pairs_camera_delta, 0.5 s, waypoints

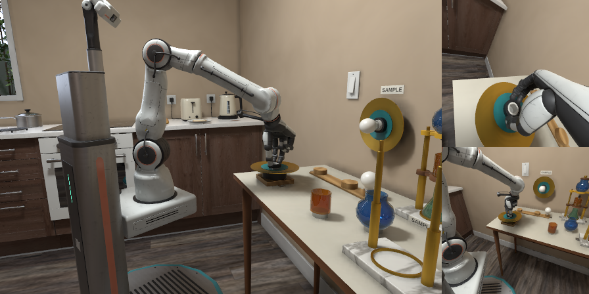R 223 59 1136, 2 98 21, 55 -18 81, 46, tips 21 32 176, 34 98 178, 9 100 178, -14 61 80, -31 60 72. Base. Camera 366, -3 -98 -19

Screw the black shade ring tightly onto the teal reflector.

position x=-1 y=+4 z=-1 rotation rx=+0.1 ry=+28.9 rz=+5.2 grip=-15 thumb thumb_x=+3 thumb_y=+25 thumb_z=-5 index index_x=-2 index_y=-10 index_z=-3 middle middle_x=+0 middle_y=-14 middle_z=-4 ring ring_x=+0 ring_y=+0 ring_z=-1 little little_x=+1 little_y=-1 little_z=+0 | base forward=+0 left=+0 turn_left=+0.0
